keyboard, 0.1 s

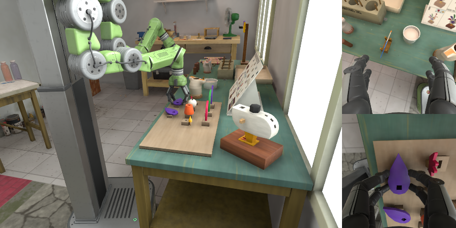R 21 452 1159, -1 100 0, 96 0 -27, 36, tips 19 -26 146, 18 26 146, -18 29 146, -18 -29 146. L 45 290 1553, 57 82 1, 2 0 -100, 126, tips 18 74 147, 18 -74 147, -18 -74 147, -18 74 147. Base. Camera 490, -2 41 91, 100 4 0

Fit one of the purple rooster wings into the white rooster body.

R> d1 r10 s2 e1 x15
